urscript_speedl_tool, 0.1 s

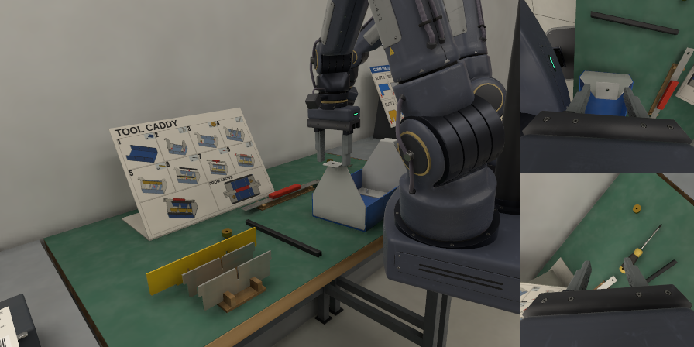R 212 194 1192, -30 88 38, 95 30 7, 57. L 157 226 806, 0 100 1, -72 0 69, 58. Base. Camera 1253, -2 30 95, 100 6 0

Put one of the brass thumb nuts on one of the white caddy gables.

speedl(in_tool([0.084, 0.082, 0.185, -0.31, -0.05, -0.03]), a=5) # right
rq_move(142) # right
speedl(in_tool([0.124, 0.066, -0.117, -0.26, 0.09, 0.35]), a=5) # left
rq_move(121) # left
set_base([0.000, 0.000, 0.00])
